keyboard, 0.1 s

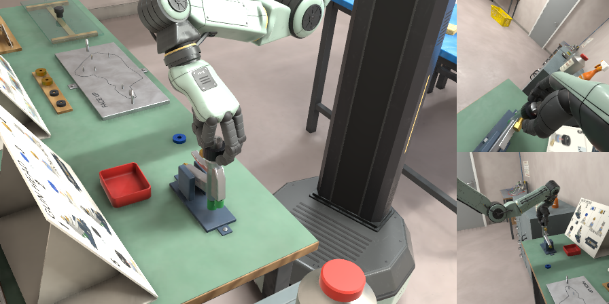R 3 572 785, 0 100 1, 66 0 -75, 44, tips 19 24 148, 31 86 150, 8 87 149, -13 52 68. Base. Camera 747, 3 60 80, 100 -5 0

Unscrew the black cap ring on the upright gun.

> d1 e9 z4 thumb 0 1 0 ring 0 -2 4
